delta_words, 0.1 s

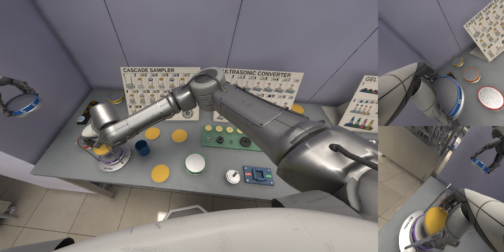R -381 556 296, -2 100 0, -99 -2 16, 79, tips 11 3 134, 25 98 135, 6 100 135, -11 94 132. L -664 402 404, 0 100 0, -11 0 -99, 97, tips 9 6 134, 25 -107 135, 7 -108 135, -11 -103 131. Base. Camera 1483, 0 81 59, 100 0 0

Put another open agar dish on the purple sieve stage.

R down 2 close 15t499522500i499490500m500491499r500498500 L right 0 close 16t498468502i497521502m500512500r501504500 B500500500
